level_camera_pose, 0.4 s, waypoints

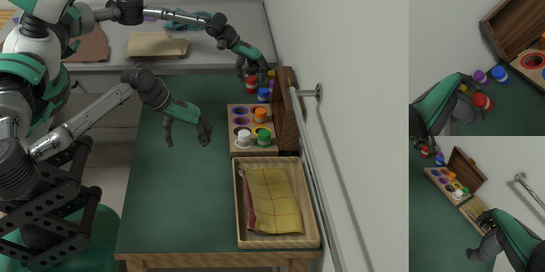R -60 736 1028, 0 100 0, 97 0 26, 63, tips 15 8 124, 21 86 125, 4 86 125, -13 87 122, -27 89 109. L 146 844 1535, 8 100 -1, -99 9 7, 49, tips 15 -15 124, 24 -79 125, 6 -79 125, -10 -40 66, -22 -39 59. Base. Camera 898, -1 58 82, 100 2 0
R485684507500600500597500526063t500500500i500500500m500500500r500500500l500500500 L537711634508600499401509507049t500500500i500500500m500500500r500500500l500500500 B500500500

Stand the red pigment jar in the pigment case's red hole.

R485684507501600500597499526062r500501500 L536712634509600500401509508046t500497500i500503500m500503500 B500501500
